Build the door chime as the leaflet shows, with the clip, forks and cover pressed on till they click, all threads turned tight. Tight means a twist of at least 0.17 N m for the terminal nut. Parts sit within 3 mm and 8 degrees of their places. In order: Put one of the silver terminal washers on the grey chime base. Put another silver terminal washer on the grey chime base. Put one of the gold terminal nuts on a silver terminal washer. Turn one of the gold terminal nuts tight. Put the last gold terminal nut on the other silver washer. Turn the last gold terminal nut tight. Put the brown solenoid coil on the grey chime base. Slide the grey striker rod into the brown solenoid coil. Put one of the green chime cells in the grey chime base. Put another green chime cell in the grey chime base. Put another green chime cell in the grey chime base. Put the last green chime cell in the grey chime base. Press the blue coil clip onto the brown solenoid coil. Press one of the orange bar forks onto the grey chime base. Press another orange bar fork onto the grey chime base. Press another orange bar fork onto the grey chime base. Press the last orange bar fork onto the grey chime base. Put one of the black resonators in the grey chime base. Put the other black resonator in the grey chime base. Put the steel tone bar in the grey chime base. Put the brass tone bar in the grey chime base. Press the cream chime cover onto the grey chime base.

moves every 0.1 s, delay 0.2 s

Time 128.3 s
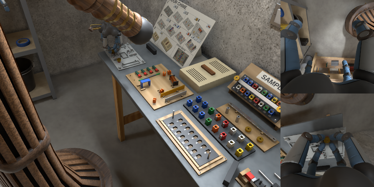C542 R456687563501600500530500596029t500475679i524500679m500524679r476500679e499607468 L289628576500600500598500479195t500610679i610500679m500390679r390500679e392564570

R501499499500449500500
R500499499500449500500e508481512
R500499499500450500500
R501499499500451501500
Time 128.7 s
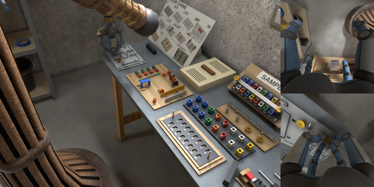C542 R456687563501600500453500588029t500475679i524500679m500524679r476500679e505599472 L289628576500600500598500479195t500610679i610500679m500390679r390500679e392564570

R500499498499451501500e505482510
R500498499500451500500
R500498499500451500500
R500499498500451500500e503484510
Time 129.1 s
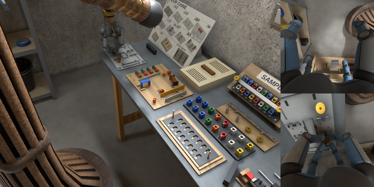C542 R456687563500600500405500531029t500475679i524500679m500524679r476500679e508592475 L289628576500600500598500479195t500610679i610500679m500390679r390500679e392564570

R501499498500451500500
R501499499500451500500
R500499499500451501500e501486508
R500499499500451501500
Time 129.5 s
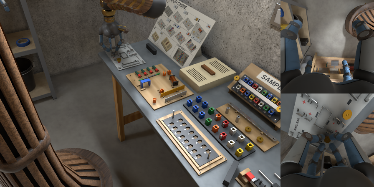C542 R456687563501600500406501466029t500475679i524500679m500524679r476500679e510586478 L289628576500600500598500479195t500610679i610500679m500390679r390500679e392564570

R500499498500451500500
R500499498500452500500e500487508
R500499498500459500500t500505499i496500500m500497500r504500500
R501500499500477500500t500506499i495500500m500496500r505500500
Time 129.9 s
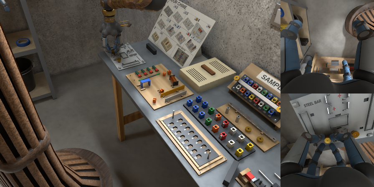C542 R456687563500600500463500407029t500475679i524500679m500524679r476500679e511579481 L289628576500600500598500479195t500610679i610500679m500390679r390500679e392564570

R500502499t500506500i495500500m500496500r505500500
Rt500504500i495500500m500495500r505500500
Rt500499500i500501500m500495500r505500500
Rt500502499i497500499m500498499r503500499
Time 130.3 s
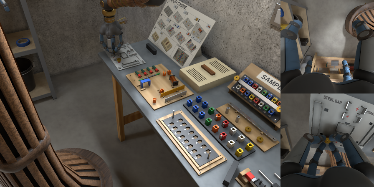C542 R456687563500600500492500400020t500481679i520500679m500521679r480500679e511578482 L289628576500600500598500479195t500610679i610500679m500390679r390500679e392564570

Rt500506497i491500495m501493495r508500495
hold
hold
Rm500496498
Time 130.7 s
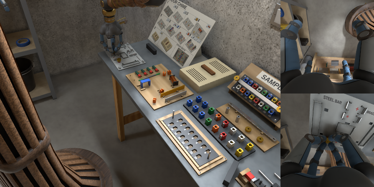C542 R456687563500600500492500400012t500485677i516500677m500517677r486500677e511578482 L289628576500600500598500479195t500610679i610500679m500390679r390500679e392564570

Rt500502499i494500497m500494497r505500497
R500503498t500503499i493500497m500493497r506500497
R500504498i492500496m500492496r507500496
R500505498t500503498i490501495m500491495r509501495
R500506499t500503498m500490495r510501495
Rt500504498i488501494m500489494r511501494
Rt500505497i487501493m500488493r512501493
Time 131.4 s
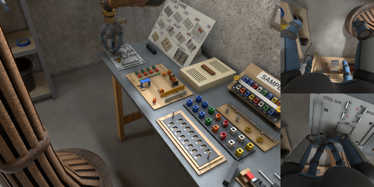C542 R456687563500600500492500400008t500488676i516499677m500516677r486499677e511578482 L289628576500600500598500479195t500610679i610500679m500390679r390500679e392564570

Ri486501493m500487493r513501493
Rt500506496i485501492m500486492r514501492
R500507498t500507496i484501491m500485491r515501491
Rt500508495i483501490m500484490r516501490
R500507498501506500500i482501489m500483490r517501489
R500507498501524500500t500509494i481501488m500481489r519501488
R500507498500541501500t500510494i479501488m500480488e496514495
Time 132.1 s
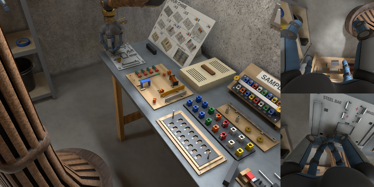C542 R456687563500600500492500400008t500489676i516499677m500516677r486499677e511578482 L289628576500600500598500479195t500610679i610500679m500390679r390500679e392565570

R500507498500548501500t500511493i479502487m499480487r520499487e495514496
R500507499500549500500i478504486m497480487r521498486
R500507498500549500500t500512493i477504486m497479486r522498486
R500507498501549500500t500512492i476504485m497478485r523498485
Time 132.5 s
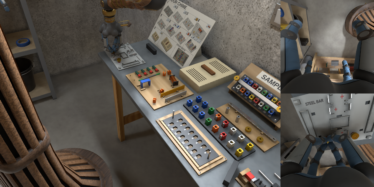C542 R457687563500600500436500423006t500489675i515496676m503515676r487502676e510583480 L289628576500600500598500479195t500610679i610500679m500390679r390500679e392564570

R500507498501549500500t500513491i475504484m497477484r524498484e494517494
R500507498500550500500t500514491i474504483m497476484r525498483e492516495
R499507498500551500500t500515490i473504482m497475483r526498482e491519494
R499507498500551500500i472504481m497474482r527498481e490520493
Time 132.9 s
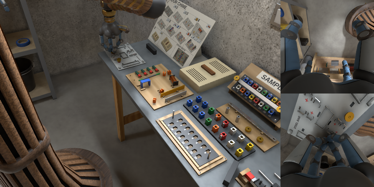C542 R457687563500600500401500486006t500489675i515496677m503515676r487502676e509589476 L289628576500600500598500479195t500610679i610500679m500390679r390500679e392564570

R499507498500551500500t500516489i471505480m497473481e490520492
R499507498501551500500t500517488i470505479m497472480r528498479e490520492
R499507498501551500500e489520492
R500507498500551501500e488520492
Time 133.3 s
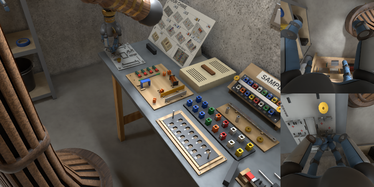C542 R457687563501600500414501551006t500489676i515495677m503514676r487502676e507595474 L289628576500600500598500479195t500610679i610500679m500390679r390500679e392564570

R499507498500551501500e487520492
R499507498501551500500e486520492
R499507499501551500500e485519492
R499507499500544500500e486516494
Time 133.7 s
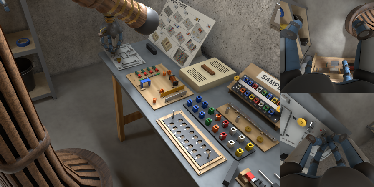C542 R457687563500600499473501596006t500489676i515495677m503514676r487502676e503602470 L289628576500600500598500479195t500610679i610500679m500390679r390500679e392565570

R499507499500524500500
hold
hold
R499507499501516500500
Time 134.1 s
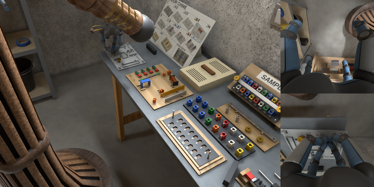C542 R457687563500600499531501595006t500489676i515495676m503514676r487502676e499608468 L289628576500600500598500479195t500610679i610500679m500390679r390500679e392565570

R499507499501529500500
R499507499500522500500
hold
hold
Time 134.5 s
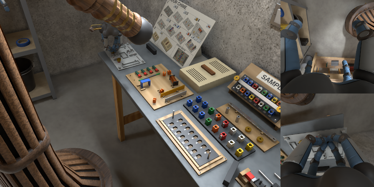C542 R457687563500600500554501584006t500489676i515495676m503514676r487502676e496611466 L289628576500600500598500479195t500610679i610500679m500390679r390500679e392564570

R499507499501522499500e493506498
R499507499501540499500e488511496
R499507499500530500500
hold
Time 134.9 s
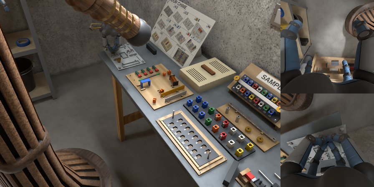C542 R457687563500600500572500569006t500489676i515495676m503514676r487502676e494613465 L289628576500600500598500479195t500610679i610500679m500390679r390500679e392564570

hold
hold
R499507499501523500500
R499507499500541500500
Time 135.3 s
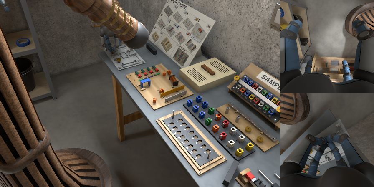C542 R457687563500600499583501556006t500489676i515495676m503514676r487502676e493614465 L289628576500600500598500479195t500610679i610500679m500390679r390500679e392564570

R500507499500530500500
hold
hold
R500507499500502500500
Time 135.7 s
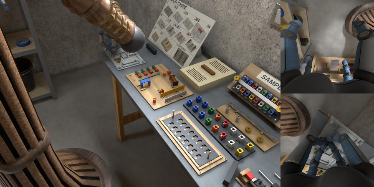C542 R457687563500600499598501522006t500489676i515494676m504514676r487503676e489617464 L289628576500600500598500479195t500610679i610500679m500390679r390500679e392564570

R500506499t500520486i466506475m496468476r533497475
R499503499500500500500t500522484i464506472m496466473r535497472e501498502
R499500499500498500500i464504472e503497502
R500499499t500514489i473504481m496475482r526497481
Rt500499498i493504495m496494495r506497495
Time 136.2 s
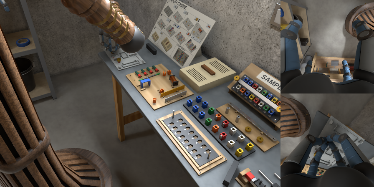C542 R457687563500600499597500522006t500489676i515494677m504514676r487503676e490617464 L289628576500600500598500479195t500610679i610500679m500390679r390500679e393565570

Rt500489503i508504502m496508502r491497502
Rt500488504i510504503m496511503r489497503
Ri511504504m498512505r488498504
Ri505502502m500505502r494500502
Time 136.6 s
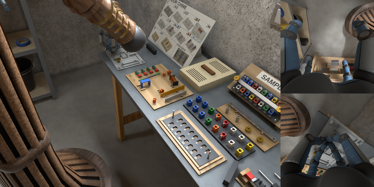C542 R457687563500600499597501524009t500486675i515497676m501514675r485501676e490617464 L289628576500600500598500479195t500610679i610500679m500390679r390500679e392564570

Ri501501500r499500500
R500500499501497500500
R500499499501478500500
R500498498500458500500e512485509
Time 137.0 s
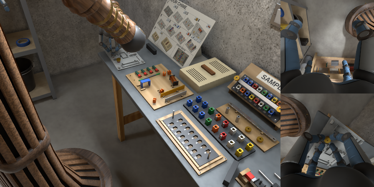C542 R456687563500600499597501523029t500476679i525500679m500525679r475500679e490617464 L289628576500600500598500479195t500610679i610500679m500390679r390500679e392564570

R500498499500450500500
R500498499500449500500e514482511
R500499499500449500500
R500499499500449500500e513481511
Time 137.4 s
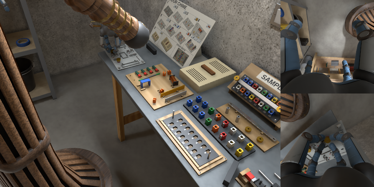C542 R456687563500600500572500569029t500476679i524500679m500525679r475500679e495613465 L289628576500600500598500479195t500610679i610500679m500390679r390500679e392564570

R500499498500449500500
R501498498500449500500t500501500i499500500m500499500
R500500499499462501500t500505500i495500500m500495500r505500500
R500501499499484501500t500505500e502492507
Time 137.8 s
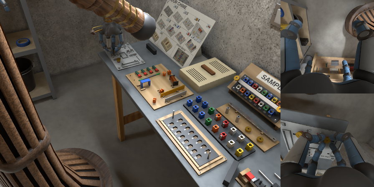C542 R456687563501600500492500600029t500476679i524500679m500525679r476500679e502604469 L289628576500600500598500479195t500610679i610500679m500390679r390500679e392564570

R500502499500497500500t500505500i495500500m500494500r505500500
Rt500505500i495500500m500494500r505500500
Rt500501500i495500500m500494500r502500500
Rt500500499i494500499m500499499r500501499
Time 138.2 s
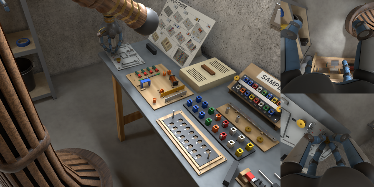C542 R456687563500600500468500595019t500481679i520500679m500520679r480500679e503602471 L289628576500600500598500479195t500610679i610500679m500390679r390500679e392565570

Rt500507496i492500495m500490494r509500495
hold
R501500498m500492496
Ri496500498m500495498
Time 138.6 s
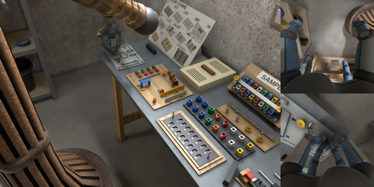C542 R456687563500600500468500595015t500482679i516500679m500517679r482500678e503602471 L289628576500600500598500479195t500610679i610500679m500390679r390500679e392564570

R500502498t500503499i494500497m500494497r506500497
R500504498i493500496m500493496r508500496
R501505497t500504498i492500496m500492496r509501496
R501508497t500505498i491500495m500490495r510501495
Rt500505497i490500494m500489494r511500494
Rt500506496i489500493m500488493r512500493
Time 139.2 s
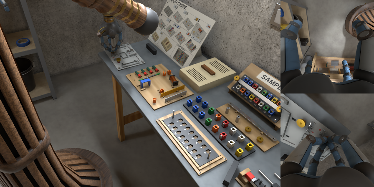C542 R456687563501600500468500595006t500488677i513500677m500513677r485500677e503602471 L289628576500600500598500479195t500610679i610500679m500390679r390500679e392564570

R500509498t500507496i487500493m500487492r513500492
Ri486500492m500486492r514500492
Rt500509495i485500491m500485491r515501491
Ri484500490m500484490r517501490
Rt500510494i483500489m500483489
